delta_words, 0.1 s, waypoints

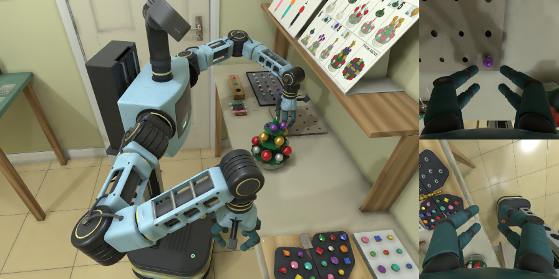R 56 596 339, 0 100 0, -98 0 19, 32, tips 19 -24 131, 19 24 131, -19 23 131, -19 -24 131. L 330 752 990, 0 100 0, 10 0 -100, 35, tips 19 25 131, 19 -25 131, -19 -25 131, -19 25 131. Base. Camera 1601, 0 65 76, 100 0 0

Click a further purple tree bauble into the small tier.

R near 1 tipaway 0 close 1t500501500i500500500m500500500r500500500 L down 32 tipaway 0 open 2t500501500i500499500m500499500r500501500 B500500500
